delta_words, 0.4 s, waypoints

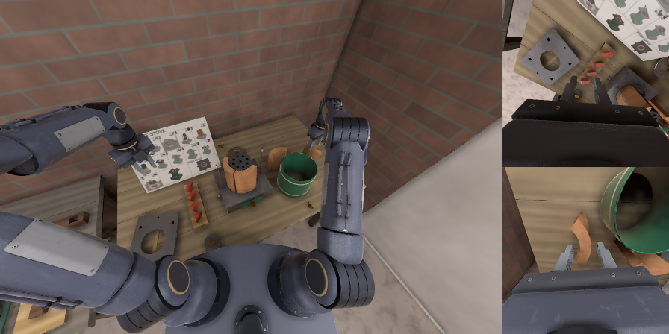R 325 623 609, 0 100 0, -85 0 -52, 46. L -372 487 357, 0 100 0, 58 0 82, 32. Base. Camera 1593, 0 80 60, 100 0 0

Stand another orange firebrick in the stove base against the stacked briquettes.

R right 1 down 19 near 1 tipaway 0 L right 0 B500500500
